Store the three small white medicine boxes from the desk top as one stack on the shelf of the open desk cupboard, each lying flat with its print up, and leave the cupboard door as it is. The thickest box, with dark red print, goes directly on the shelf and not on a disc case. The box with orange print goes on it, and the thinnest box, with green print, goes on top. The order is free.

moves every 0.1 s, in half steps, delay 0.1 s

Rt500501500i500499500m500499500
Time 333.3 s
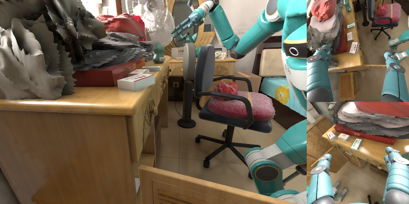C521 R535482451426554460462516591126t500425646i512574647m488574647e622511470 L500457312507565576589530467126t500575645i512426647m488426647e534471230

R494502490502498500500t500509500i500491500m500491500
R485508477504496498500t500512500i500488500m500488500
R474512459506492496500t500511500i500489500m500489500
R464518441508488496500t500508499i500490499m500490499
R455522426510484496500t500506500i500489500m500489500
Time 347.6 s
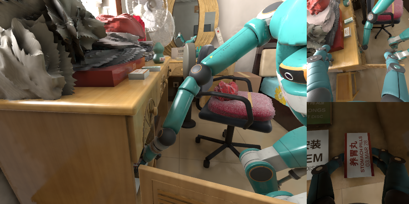C521 R474629384441577522525491596058t500463645i512538647m488537647e548530405 L500473312507565576589530467126t500575645i512426647m488426647e530492233

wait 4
Ri500493499m500494499
Rt500504500i500497500m500497500
Rt500499500i500501500m500501500
Rt500498500i500502500m500502500
Rt500497500i500503500m500503500
Rt500496500i500504500m500504500
Rt500491500i500508500m500509500
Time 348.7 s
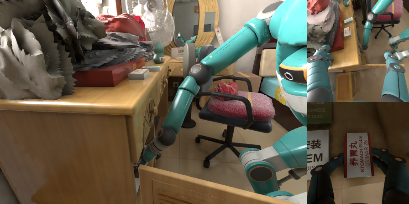C521 R474629384441577522525491596063t500460646i512541647m488540647e548530405 L500473312507565576589530467126t500575645i512426647m488426647e530493233

Ri500506500m500507500
hold
Rt500497500
Rt500498500
R510496498t500498500
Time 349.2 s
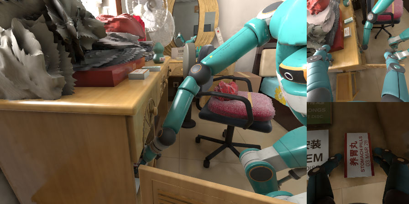C521 R474628384441577522525491596078t500452646i512547647m488547647e548530405 L500473312507565576589530467126t500575645i512426647m488426647e530493233

R524492495
R542486490t500500499
R561482483500500502500t500501500
R579476481e492478536
R593474478e489478532
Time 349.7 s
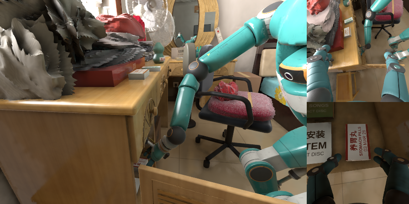C521 R485625381440577522525492597079t500451645i512547647m488547647e547528412 L500473312507565576589530467126t500575645i512426647m488426647e530493233

R589470478
R581470481502500498500
R554476488
R522490495
hold
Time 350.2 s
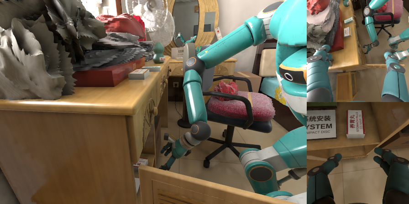C521 R504619376441577522525491596079t500451646i512547647m488547647e546524419 L500473312507565576589530467126t500575645i512426647m488426647e530493233

hold
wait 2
R502482498t500494500i500507500m500506500
R506460494t500486500i500515500m500515500
R508436492498500498500i500515500m500515500
R512418492498500496500t500489500
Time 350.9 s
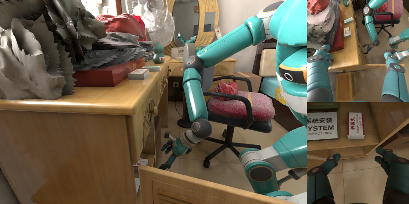C521 R505614376441577522525491596090t500446646i512553647m488553647e545522420 L500473312507565576589530467126t500575645i512426647m488426647e530493233

R514402489498500496500t500494500e477438521
R517394487
R517390487500500498500t500499500
R518392491500498498500t500501500
R516390493500498500500
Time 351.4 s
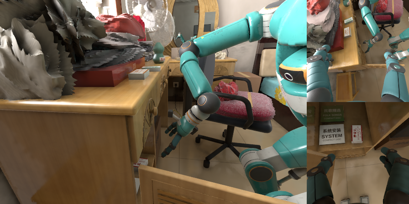C521 R510586372443579521524492597111t500435646i512563647m488563647e539503427 L500473312507565576589530467126t500575645i512426647m488426647e530493233

R516392495500498500500e488434510
R512392497500498502500e490430510
R510392500500498502500e495430512
R506392504500498502500e501432516
R502390506500498504500e505430518
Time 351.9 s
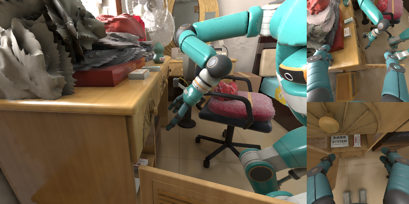C521 R514556372441579519522493597110t500435646i512563647m488563647e537485431 L500473312507565576589530467126t500575645i512426647m488426647e530493233

R496390510500498504500e509424522
R493392514500496504500
R481394519502496504500
R469398525502498506500
R451414532500498508500
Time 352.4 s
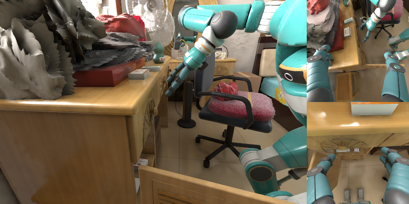C521 R512529375438576517520494598110t500435646i512563647m488563647e541469437 L500473312507565576589530467126t500575645i512426647m488426647e530493233

R434430539500498508500
R424456541502498506500e530476537
R424478539502498506500e521492527
R433498533502498506500e513504519
R443510524e504510510
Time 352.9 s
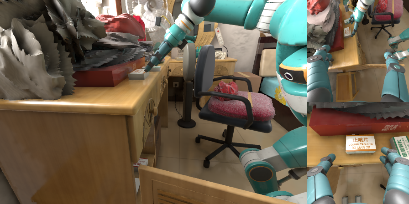C521 R495513385433572517518493598110t500435646i512563647m488563647e549461447 L500473312507565576589530467126t500575645i512426647m488426647e530493233

R457512518500500504500
R472512511
R486506505
hold
hold
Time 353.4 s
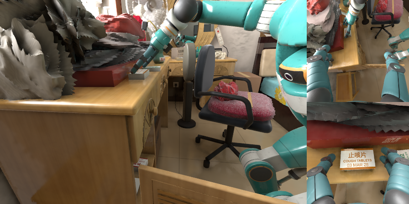C521 R484516389431571518518493598110t500435646i512563647m488563647e549463448 L500473312507565576589530467126t500575645i512426647m488426647e530493233

hold
R500500498500498500500
R502502498502496500500
R502510498
R502516500
R500516500
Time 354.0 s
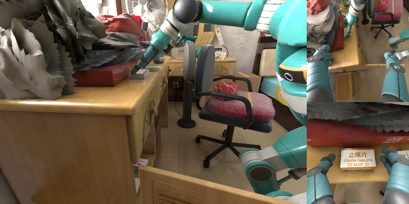C521 R485517388431570517516492598110t500435646i512563647m488563647e549464448 L500473312507565576589530467126t500575645i512426647m488426647e530493233

R500514500
hold
hold
Rt500504500i500497500m500496500
Rt500512500i500489500m500489500
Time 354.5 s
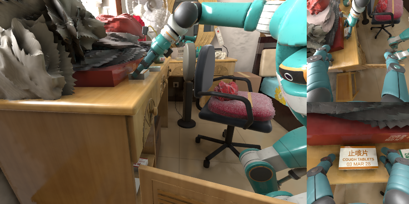C521 R485519388431570517516492598110t500436646i512563647m488563647e548465448 L500473312507565576589530467126t500575645i512426647m488426647e530493233

Rm500489500
Rt500509500i500489500m500489500
Rt500505500i500489500m500488500
Rt500492500i500489500m500501500
Rt500494500i500495500m500499500
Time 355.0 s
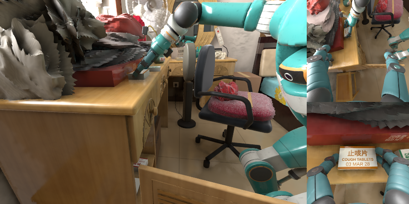C521 R485519389431570517516492598087t500446646i512547647m488551647e549465448 L500473312507565576589530467126t500575645i512426647m488426647e530493233

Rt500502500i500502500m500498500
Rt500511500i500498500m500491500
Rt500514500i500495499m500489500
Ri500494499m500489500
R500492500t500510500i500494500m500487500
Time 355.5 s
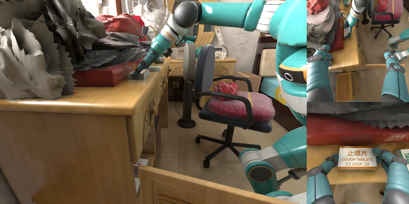C521 R485519389431570517516492598083t500446646i512541646m488551647e549465448 L500473312507565576589530467126t500575645i512426647m488426647e530493233

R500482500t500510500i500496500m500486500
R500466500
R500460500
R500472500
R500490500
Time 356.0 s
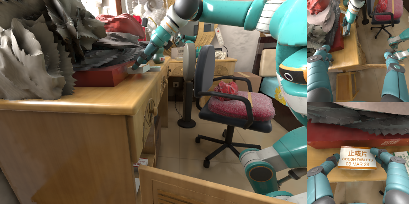C521 R485512389431570517516492598073t500451646i512537646m488545647e549462449 L500473312507565576589530467126t500575645i512426647m488426647e530493233

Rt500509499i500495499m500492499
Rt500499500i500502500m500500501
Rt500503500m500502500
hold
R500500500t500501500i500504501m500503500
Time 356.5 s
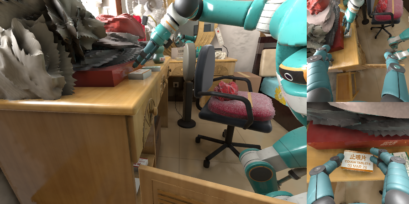C521 R485512389431570517516492598062t500458645i512538646m488538647e550461449 L500473312507565576589530467126t500575645i512426647m488426647e530493233

Rt500491500i500511500m500511500
Rt500482500i500519500m500519500
Rt500480500i500522500m500522500
Rt500486500
Rt500490500
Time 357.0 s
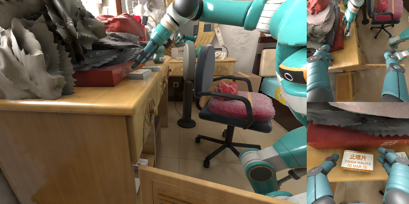C521 R485512389431570517516492598104t500440646i512561647m488561647e550461449 L500473312507565576589530467126t500575645i512426647m488426647e530493233

hold
hold
Rt500500499
Rt500501500
hold
R500504500500506500500
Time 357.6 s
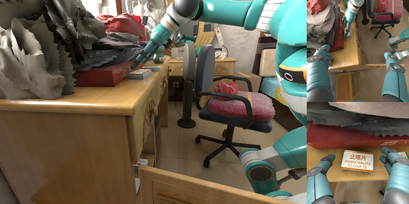C521 R485512389431570517516492598111t500435645i512563647m488563647e550461449 L500473312507565576589530467126t500575645i512426647m488426647e530493233

R502510500500514500500
R504516498500518500500
R502516498500518500500
R502520500500512500500
R500526500
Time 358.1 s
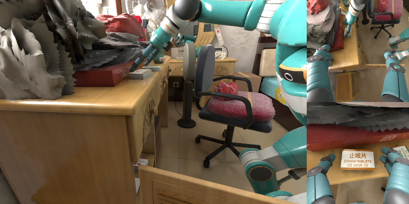C521 R485515388434570525529493596111t500435646i512563647m488563647e546464444 L500473312507565576589530467126t500575645i512426647m488426647e530493233

R500526500
R500518500
R500508500
hold
hold
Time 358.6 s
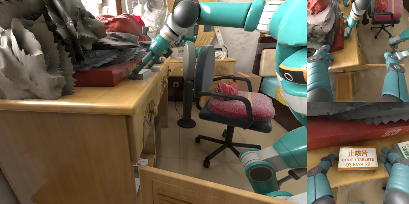C521 R485520389434570526529493595111t500435646i512563647m488563647e545466444 L500473312507565576589530467126t500575645i512426647m488426647e530493233

Rt500506500i500495500m500495500
R500500500t500512500i500489500m500489500
Ri500489500m500489500
Rt500508500i500489500m500489500
Rt500505500i500489500m500489500
Rt500492500i500489500m500501500
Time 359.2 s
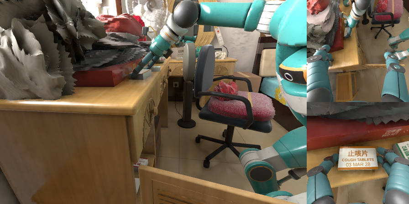C521 R485520389434570526529493595088t500446646i512550647m488552647e545466444 L500473312507565576589530467126t500575645i512426647m488426647e530493233

Rt500496500i500501500m500499500
Rt500502500i500502500m500498500
Rt500511500i500497500m500491500
Rt500504500i500500499m500499500
Ri500496500
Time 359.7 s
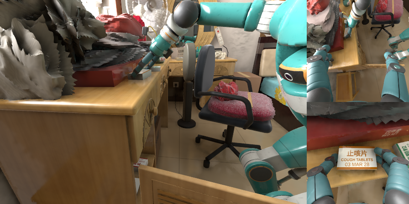C521 R485520389434570526529493595086t500445646i512546647m488551647e545466444 L500473312507565576589530467126t500575645i512426647m488426647e530493233

Ri500495500
Rm500499500
Rt500504500i500499500
Rt500508500i500499500m500496500
Rt500511500i500497499m500493500
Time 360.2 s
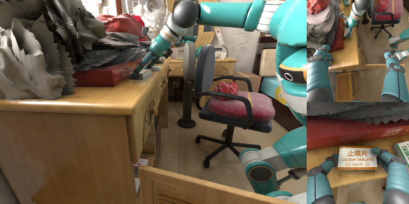C521 R485520389434570526529493595083t500446646i512540647m488553646e545466444 L500473312507565576589530467126t500575645i512426647m488426647e530493233

R500498500t500511500i500495499m500490500
R500490500t500511500i500494500m500488501
R500478500m500486501
R500464500i500497500
R500462500m500486500
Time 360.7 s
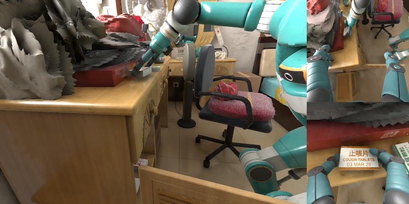C521 R485515388434570526529493595077t500450646i512535646m488553647e546464444 L500473312507565576589530467126t500575645i512426647m488426647e530493233

R500478500
R500492500
hold
hold
R518498493
R537496484
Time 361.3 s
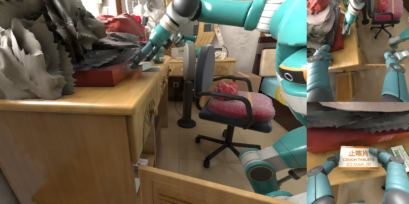C521 R486512389434570526530493595077t500449646i512534646m488553646e546462444 L500473312507565576589530467126t500575645i512426647m488426647e530493233

R557494474500498498500e498486492
R573498467500496498500e496484488
R586510462500496498500
R590524458500498496500
R580544457500498496500e472498449
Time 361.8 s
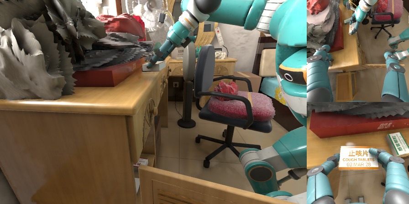C521 R502512381434571524527493596077t500449646i512534646m488553646e545460441 L500473312507565576589530467126t500575645i512426647m488426647e529493233

R566564459e471488437
R549584466500498498500e469506439
R533598475e470544447 Le502500498
R517602483e474568459
R508608490e479578473
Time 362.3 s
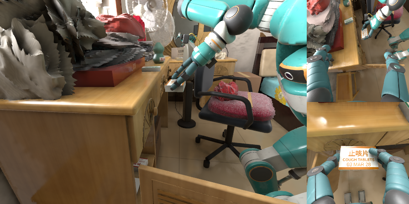C521 R518531372435572523525493596077t500449646i512534646m488553646e537463426 L500473312506565576589530467126t500575645i512426647m488426647e530492233

R496606494498500502500e487574477
R492608496500500502500
R486604501500500502500
R484608503500500502500
R478606507
